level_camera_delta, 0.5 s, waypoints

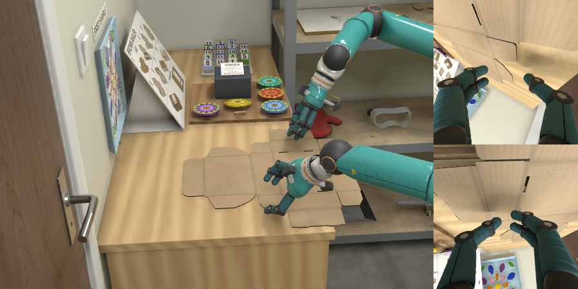R 184 752 1429, -49 86 -15, 10 -11 -99, 14, tips 0 -16 146, 12 17 147, -12 15 146. L 95 749 1113, -53 69 50, -16 49 -85, 61, tips 0 40 145, 12 -38 146, -12 -38 146. Base. Camera 801, -2 48 88, 100 4 0

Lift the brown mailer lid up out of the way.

R590507412487493490499t500500500i500499500m500500500 L440487499546506502499t500499500i500500500m500500500 B500500500
